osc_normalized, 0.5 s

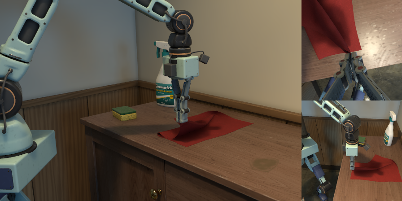R 488 206 90, 0 0 -100, 73 -68 0, 2. Camera 568 -978 429, -14 96 -24, 99 13 -5

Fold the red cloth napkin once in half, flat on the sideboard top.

[0.121, -0.117, -0.290, 0.000, 0.000, 0.000, 0.94]
